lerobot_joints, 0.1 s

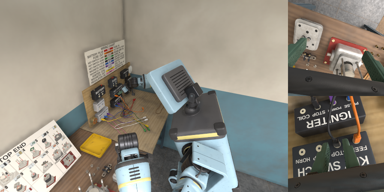R joints 128 53 -106 78 70 -46 42, 725 -422 166, 73 -6 -68, 10 100 1, 26. L joints 129 75 -73 130 112 -110 60, 340 335 229, 0 0 -100, -1 100 0, 110. Torso joints 412. Base. Camera 194 680 870, 22 -83 -52, -96 -28 4
{"right_j1.pos": 128.5, "right_j2.pos": 53.5, "right_j3.pos": -106.4, "right_j4.pos": 78.0, "right_j5.pos": 69.7, "right_j6.pos": -45.7, "right_j7.pos": 42.0, "right_grip.pos": 23, "left_j1.pos": 129.1, "left_j2.pos": 75.1, "left_j3.pos": -73.3, "left_j4.pos": 130.0, "left_j5.pos": 112.3, "left_j6.pos": -109.8, "left_j7.pos": 59.8, "left_grip.pos": 100, "t1.pos": 412.4, "forward.pos": 0.0, "left.pos": 0.0, "turn_left.pos": 0.0}

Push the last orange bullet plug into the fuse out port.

{"right_j1.pos": 130.3, "right_j2.pos": 52.0, "right_j3.pos": -105.3, "right_j4.pos": 75.1, "right_j5.pos": 77.1, "right_j6.pos": -51.9, "right_j7.pos": 35.8, "right_grip.pos": 23, "left_j1.pos": 129.1, "left_j2.pos": 75.1, "left_j3.pos": -73.3, "left_j4.pos": 130.0, "left_j5.pos": 112.2, "left_j6.pos": -109.8, "left_j7.pos": 59.8, "left_grip.pos": 100, "t1.pos": 412.4, "forward.pos": 0.2, "left.pos": 0.0, "turn_left.pos": 0.0}
